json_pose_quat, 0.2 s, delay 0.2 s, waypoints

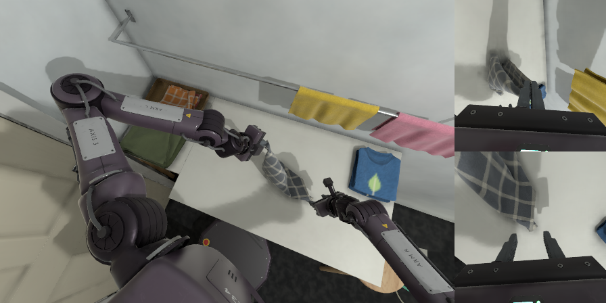R 496 -48 102, 8 24 -97, 94 -33 0, 49. L 452 243 302, 58 -13 -81, 82 11 57, 2. Base. Camera 229 97 988, 16 29 -94, 73 -68 -9
{"right": {"position": [0.496, -0.048, 0.102], "rotation": [0.074, -0.809, -0.574, -0.101], "gripper": 0.049}, "left": {"position": [0.452, 0.243, 0.302], "rotation": [0.269, 0.649, 0.695, 0.157], "gripper": 0.002}, "base": [0.000, 0.000, 0.000]}

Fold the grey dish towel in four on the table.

{"right": {"rotation": [0.073, -0.812, -0.570, -0.103]}, "left": {"position": [0.453, 0.244, 0.301], "rotation": [0.269, 0.648, 0.695, 0.157], "gripper": 0.000}, "base": [0.000, -0.001, -0.001]}
